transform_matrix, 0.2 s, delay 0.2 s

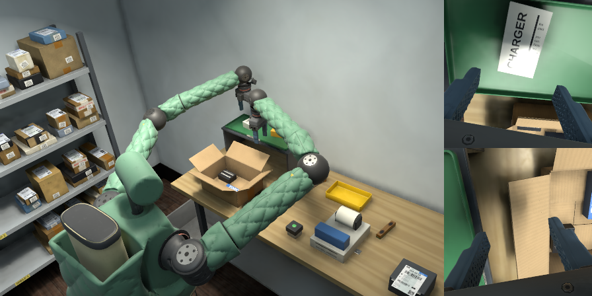R 804 2 252, -1 0 -100, -100 -9 1, 66. L 962 209 268, 0 0 -100, -18 -98 0, 81. Base. Camera -503 -1059 1305, 59 60 -54, 65 -75 -12
right matrix: 0.095 -0.995 -0.007 0.804 -0.996 -0.095 -0.005 0.002 0.004 0.008 -1.000 0.252; gripper: 0.066
left matrix: 0.983 -0.184 0.004 0.962 -0.184 -0.983 0.003 0.209 0.003 -0.004 -1.000 0.268; gripper: 0.081
base: 0.000 0.000 0.000

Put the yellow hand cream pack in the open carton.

right matrix: 0.142 -0.990 0.000 0.904 -0.990 -0.142 -0.004 0.016 0.004 0.001 -1.000 0.264
left matrix: 0.983 -0.184 0.003 0.962 -0.184 -0.983 0.004 0.209 0.002 -0.004 -1.000 0.268
